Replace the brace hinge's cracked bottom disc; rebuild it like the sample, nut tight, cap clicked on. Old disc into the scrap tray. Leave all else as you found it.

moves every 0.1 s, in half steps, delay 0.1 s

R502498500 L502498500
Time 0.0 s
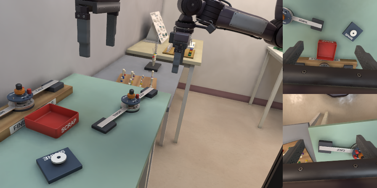C525 R540558436500600500470500404110e629518444 L480531369500600500470500405110e515433310

B503500500
B512500500
R500500502 B523500500
B533500500
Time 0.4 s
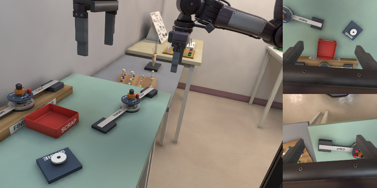C525 R536557437500600500470500404110e624518445 L476530370500600500470500405110e510433312

B538499500
B540499500
L504498502 B538499499
B532500499
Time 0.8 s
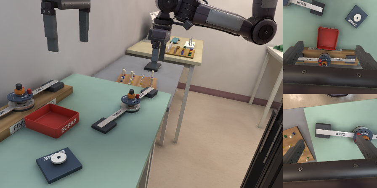C525 R518558443501600500470500405110e608518451 L457532376501600500470500405110e493433317

B523500500
B511500501
hold
hold
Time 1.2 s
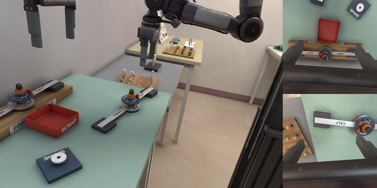C525 R513558445500600500470500404110e603518453 L452531377500600500470500405110e488433318

hold
hold
hold
hold
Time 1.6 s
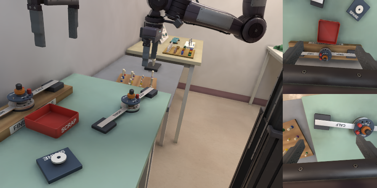C525 R513558444500600500470500405110e602518452 L453531377500600500470500405110e488433319

hold
hold
hold
R504498500500500502460 L506498500500500500460
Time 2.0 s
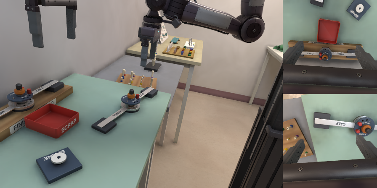C525 R513558444500600500470500404110e602518453 L453531377500600500470500405110e488433318

R500498500502500504460 L506500504500504500460
R498498502502500508460 L508504508500510500460
R496498502504500516500 L516508514500518500460
R498496500508500526500 L524510518500524500460
